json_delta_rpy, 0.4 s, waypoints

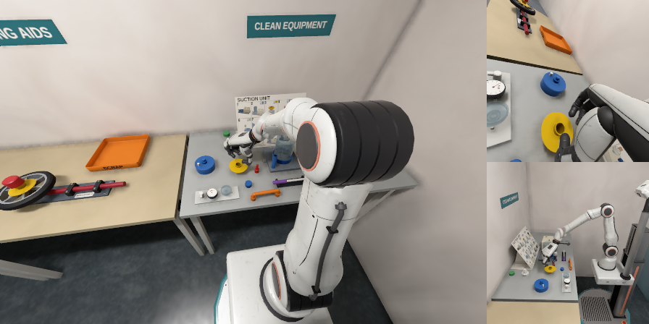R 590 88 80, 1 -1 -100, 70 71 0, 25, tips 24 34 155, 24 99 156, 9 62 105, -14 57 94, -30 56 84. Base. Camera 20 146 691, 67 -9 -74, -14 -99 0

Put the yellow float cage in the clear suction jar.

{"arm": {"position": {"x": 0.4, "y": 5.1, "z": -18.4}, "rotation": {"roll": 0.5, "pitch": 0.3, "yaw": -0.4}, "thumb": {"thumb_x": 0.0, "thumb_y": 0.3, "thumb_z": -0.1}, "index": {"index_x": 0.3, "index_y": 0.4, "index_z": 0.6}, "middle": {"middle_x": -0.1, "middle_y": 0.0, "middle_z": 0.3}, "ring": {"ring_x": -0.1, "ring_y": 0.0, "ring_z": -0.4}, "little": {"little_x": -0.4, "little_y": 0.1, "little_z": -0.3}}, "base": {"forward": -0.1, "left": 0.0, "turn_left": 0.0}}
